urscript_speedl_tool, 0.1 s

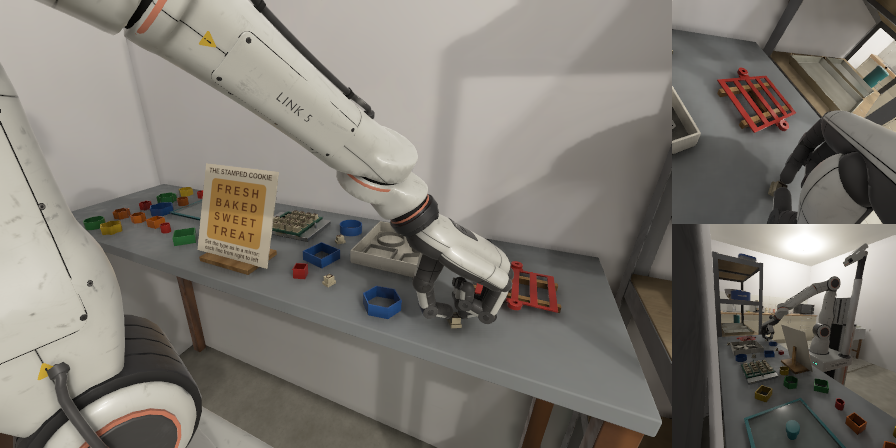R 182 355 432, 0 100 -1, 100 0 -5, 0, tips 24 51 155, 26 81 157, 9 62 94, -14 58 84, -30 58 75. Base. Camera 1189, -1 39 92, 100 2 0

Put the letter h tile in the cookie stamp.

speedl(in_tool([0.051, -0.043, -0.116, 0.03, -0.03, -0.38]), a=5)
rq_move(255)
set_thumb([0.000, 0.000, 0.000])
set_index([0.000, 0.000, 0.000])
set_middle([0.000, 0.000, 0.000])
set_ring([0.000, 0.000, 0.000])
set_little([0.000, 0.000, 0.000])
set_base([0.000, 0.000, 0.00])
